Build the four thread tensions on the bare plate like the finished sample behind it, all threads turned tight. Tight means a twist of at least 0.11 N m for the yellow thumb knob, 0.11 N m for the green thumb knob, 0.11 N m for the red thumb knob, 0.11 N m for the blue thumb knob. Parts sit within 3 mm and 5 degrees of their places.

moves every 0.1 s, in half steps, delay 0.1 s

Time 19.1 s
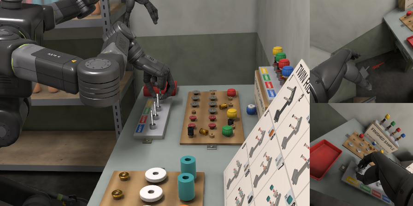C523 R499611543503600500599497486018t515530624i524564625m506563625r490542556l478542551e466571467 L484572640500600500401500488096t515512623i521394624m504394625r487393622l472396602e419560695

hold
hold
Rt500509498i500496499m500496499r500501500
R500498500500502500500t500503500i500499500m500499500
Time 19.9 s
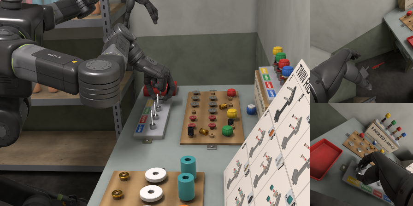C523 R500612543503600499599497485022t515529624i524566625m506565625r490542556l478542550e466571468 L484573640500600500401500488096t515512623i521394624m504394625r487393622l472396602e419560695

R498486499t500497500i500503500m500503500
R499474496500498500500m500503500r500499502l500499501
R508456485t500498500m500503500r500499506l500499503
R520450467t500498500i500501500l501497504
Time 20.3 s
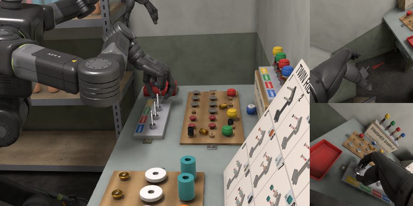C523 R499610543503600500599497486027t515526624i524569625m506568625r490542556l478542551e466570468 L484572640500600500401500488096t515512623i521394624m504394625r487393622l472396602e419560695

R539464441l501498506
R551488418r500500502l500499503
R561508403r500500502l500500502
R561518403l500500502
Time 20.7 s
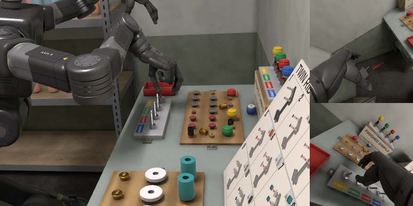C523 R506603533503600499599497486030t515524624i524570625m506569625r490541562l479539556e461566460 L484572640500600500401500488096t515512623i521394624m504394625r487393622l472396602e419560695

R556520413r500500502
R550518423r500500502
R540514438l500500502
R528510454r500500502
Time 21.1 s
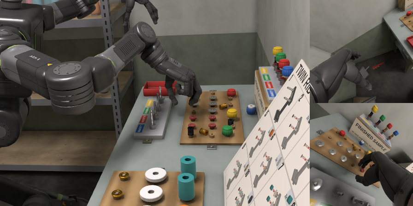C523 R518607516503600500599497486030t515524624i524570625m506569625r490541564l478539558e452567451 L484572640500600500401500488096t515512623i521394624m504394625r487393622l472396602e419560695

R517504472
R508500485
hold
hold
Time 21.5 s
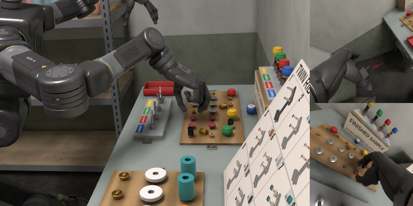C523 R522609509503600500599497486030t515524624i524570625m506569625r490541566l478539560e450567448 L484572640500600500401500488096t515512623i521394624m504394625r487393622l472396602e419560695

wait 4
R499498502
hold
hold
hold
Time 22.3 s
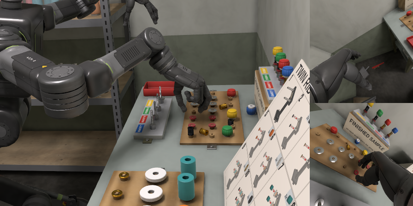C523 R522609510503600500599497486030t515524624i524570625m506569625r490541566l478539560e450567448 L484572640500600500401500488096t515512623i521394624m504394625r487393622l472396602e419560695

R498508499
R498518499t500504500i500498500m500498500r500500499l501500499
R498526499t500501500i500499500m500499500r500499500l501500500
R498526501t500503500i500498500m500498500r500500499
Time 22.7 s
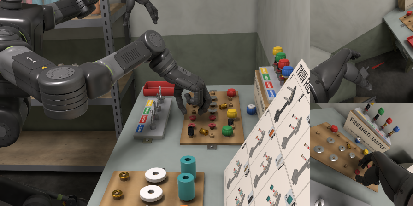C523 R522611510503600500599497486028t515526624i524569625m506569625r490541566l479539559e450568448 L484572640500600500401500488096t515512623i521394624m504394625r487393622l472396602e419560695

R498520501t500499500i500501500m500501500r499500500
R498512501
Rt500498500i500501500m500501500
hold
